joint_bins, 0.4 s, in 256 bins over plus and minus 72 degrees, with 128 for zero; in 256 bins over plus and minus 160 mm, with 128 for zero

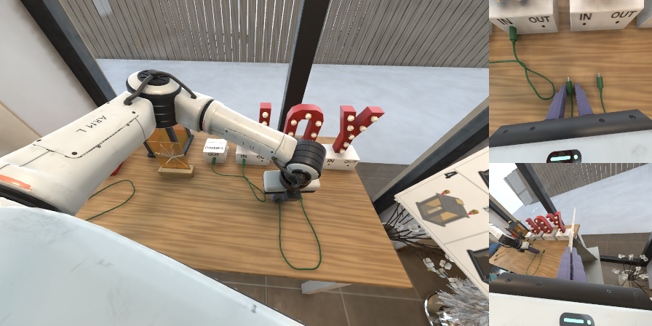R joints 86 90 -68 64 -40 88 -35, 462 -522 301, 54 68 -50, 47 -73 -49, 3. L joints 90 12 -104 102 -107 82 -64, 440 25 15, 24 11 -97, 40 -92 0, 22. Torso joints 280. Base. Head 21 48. Camera 143 29 488, 62 24 -74, 37 -93 0

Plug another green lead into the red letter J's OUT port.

128 128 128 128 128 128 128 0 128 128 128 128 128 128 128 1 128 128 128 128 128 128
